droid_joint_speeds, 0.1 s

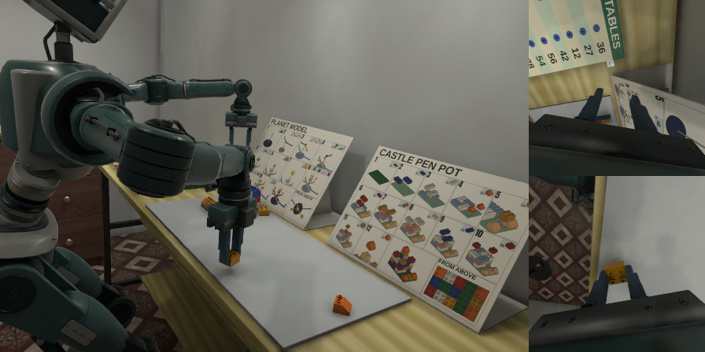R joints 95 92 -110 134 -100 79 -69, 288 -351 51, 0 0 -100, 92 38 0, 30. L joints 93 21 -86 48 89 -95 92, 622 202 163, 0 -1 -100, 91 -42 1, 48. Torso joints 308. Base. Camera -106 -1029 441, 55 80 -26, 83 -55 8

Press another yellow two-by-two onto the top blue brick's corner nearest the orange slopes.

[0.28, -0.24, 0.44, 0.08, 0.52, 0.48, 0.34, 1.00, 0.00, -0.01, 0.00, -0.02, 0.00, 0.00, -0.01, 0.56, 0.000, 0.000, 0.000, 0.00]
